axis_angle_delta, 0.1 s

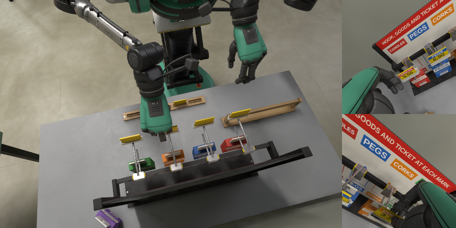R 657 -207 1077, 3 -1 -100, 100 -5 3, 0, tips 14 37 124, 24 50 126, 6 51 125, -10 43 56, -22 42 51. L 538 37 1117, 6 -1 -100, -99 -13 -6, 44, tips 15 -18 124, 23 -76 126, 6 -77 125, -10 -40 66, -21 -39 60. Base. Camera 832 -211 1605, -38 5 -92, 21 98 -3

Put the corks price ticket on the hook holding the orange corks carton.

right position: 0.0 0.0 -0.9; rotation: -0.89 0.33 0.31 0.1; thumb: 0.3 1.8 -0.6; index: -0.3 -0.9 -0.4; middle: 0.0 -0.8 -0.4; ring: 0.0 0.0 0.0; little: 0.0 0.0 0.0
left position: 0.0 0.0 0.0; gripper: 4.4; thumb: 0.0 0.0 0.0; index: 0.0 0.0 0.0; middle: 0.0 0.0 0.0; ring: 0.0 0.0 0.0; little: 0.0 0.0 0.0
base: 0.0 0.0 0.0
